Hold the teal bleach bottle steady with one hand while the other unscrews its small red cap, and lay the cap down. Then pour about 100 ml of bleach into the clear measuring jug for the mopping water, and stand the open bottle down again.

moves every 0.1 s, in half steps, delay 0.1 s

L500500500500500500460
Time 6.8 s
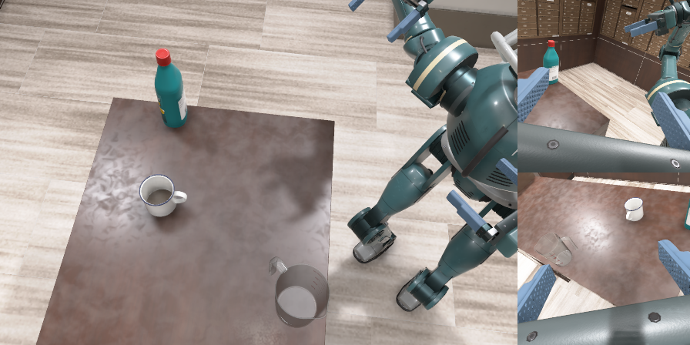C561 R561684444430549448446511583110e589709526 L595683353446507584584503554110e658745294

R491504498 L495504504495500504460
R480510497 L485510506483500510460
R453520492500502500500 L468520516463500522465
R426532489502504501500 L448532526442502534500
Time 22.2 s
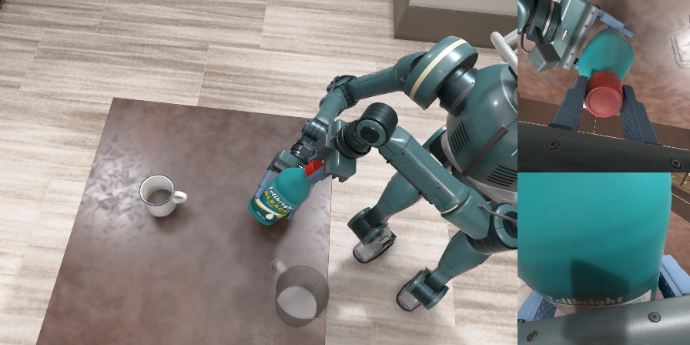C561 R512767378449524418417460540083e570791482 L533732382458591504489499401035e614710341

hold
L503498500508484499500
L503498500517464498500
R499496502499500502500 L502498501528440496500
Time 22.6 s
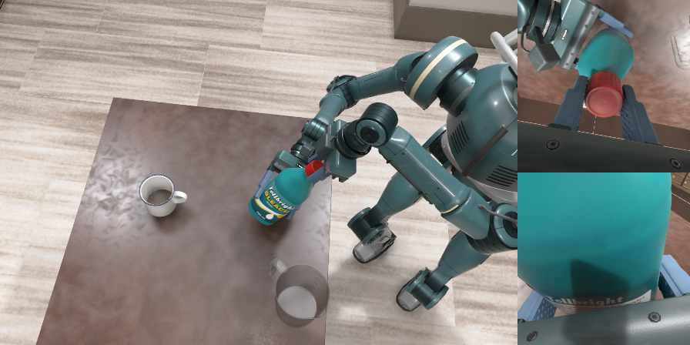C561 R513767377449524417417460539083e570790482 L533732381458591504492501400035e614710341

L502498501536422495500
L502498501545406494500e495510504
R500498500 L503498500549398492500
L503500500550396493500
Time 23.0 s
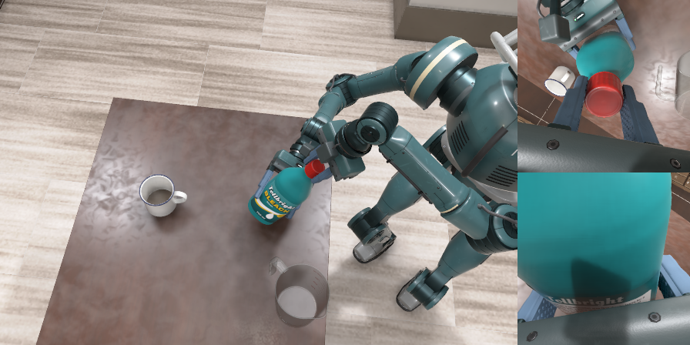C561 R512767378450524417417460539083e569790482 L532732381458590503542523412035e614711341

L503500502550398493500
L503498502552398494500
L503496502552398494500
L502496504552396494500
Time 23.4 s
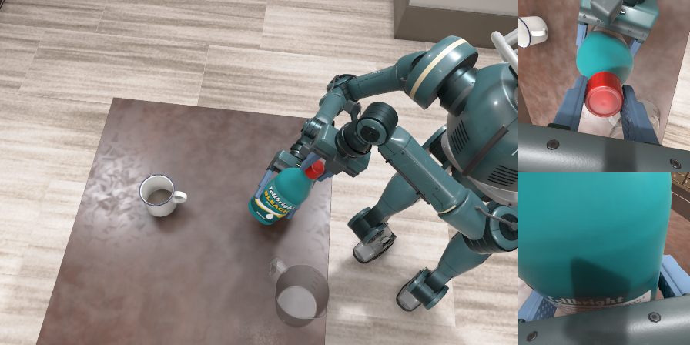C561 R512767378449525417417460539083e570790482 L533732381458591503588541475035e613712342

L502498504552396494500e498514503
L502498504554396495500
L502498501554396495500e502500494
L502496501554396495500
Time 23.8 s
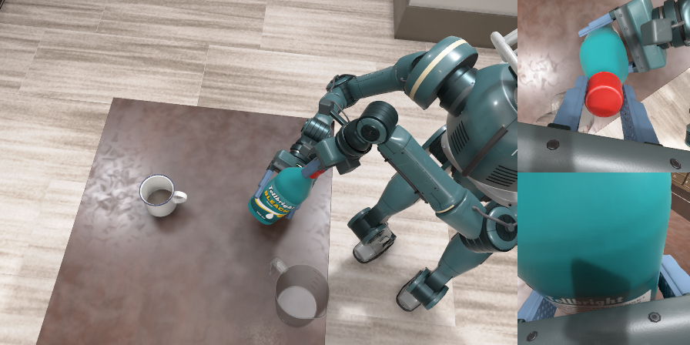C561 R512767378449524417417460539083e570790482 L533732381458591502577534555034e613714342

L500496503554396495500
L500498503552398497500
L500498503552396497500
L500496503552396497500e501500496
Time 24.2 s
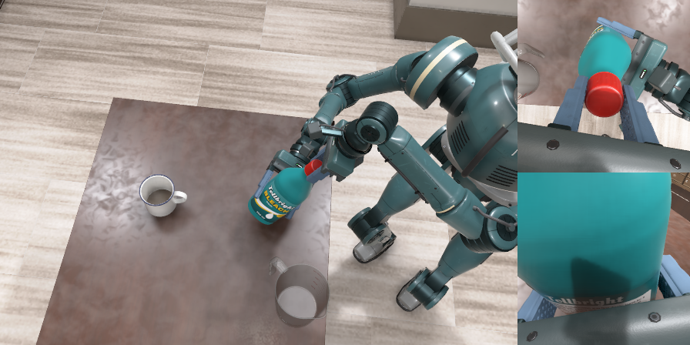C561 R512767378449525417417460539083e569790482 L533732381459591503516504599034e613713342

L499496502552396497500
L500496500552398497500
L500496500552396497500
L500496500552396497500
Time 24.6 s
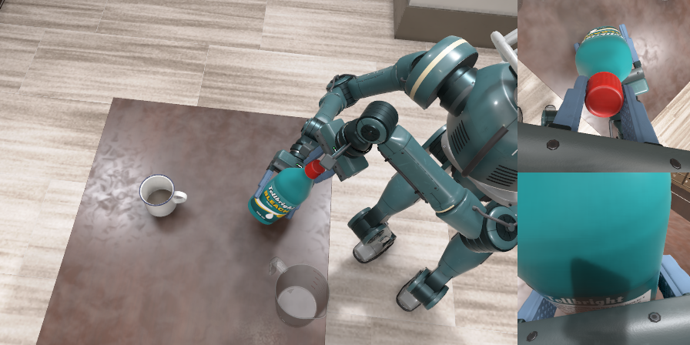C561 R512767378449525418417460539083e569790482 L533732381459591503444472578034e613714342

L500494503550396497500e504494495
L502494501550396497500e507486490
L502494501550402497500
L503492500538424499500
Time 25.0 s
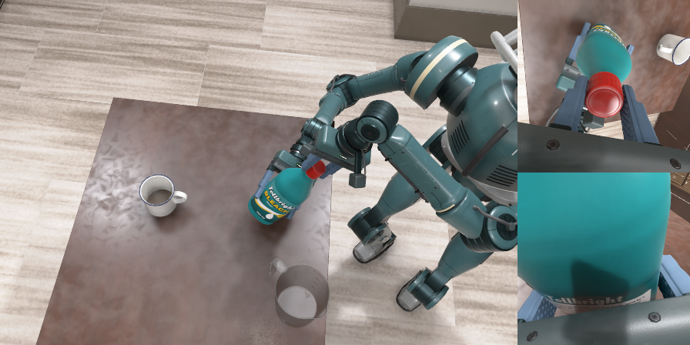C561 R512767378449524417417460539083e570790482 L533731382459591503409459507034e613712342

L504494498522450497500
L503496500511474498500
hold
hold
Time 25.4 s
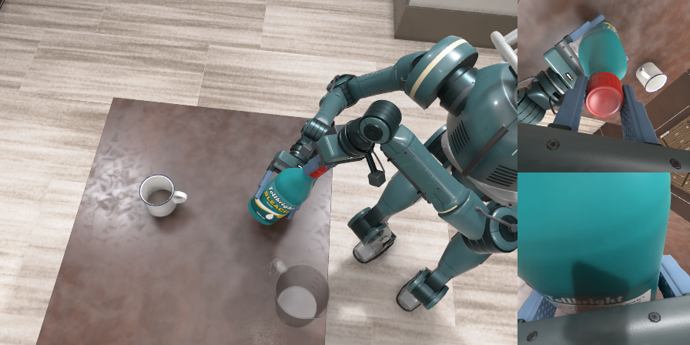C561 R512768378449524417417460539083e570790482 L534730382458591504415462463034e613712342

hold
L508486499
L517472498498502499500
L524460491497508500500
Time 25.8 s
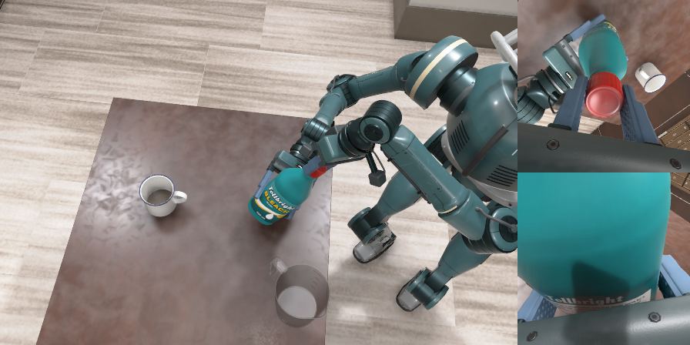C561 R512767377449524417417460539083e570790482 L534729381458591504415462462034e613712341

L528460479493518500500e520470477
R499498502500500497500 L530490447484546498500e525486451
R497496500500498493500 L528526423472574497500
R490496500501496486500 L518572426465590496500
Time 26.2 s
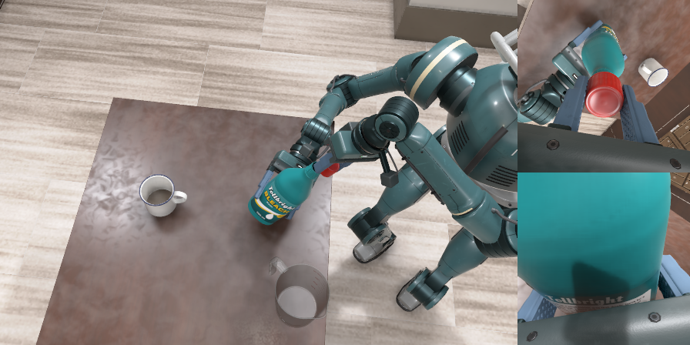C561 R512768378450524417417460539083e570790482 L539723376459591505410461479034e617708336

R486496499500494480500e472474507 L509604452464596495500
R483498502498494476500 L501626478464594495500
R483496502499494474500 L496636492465594496500
R484496501499492474500 L494636498467592498500
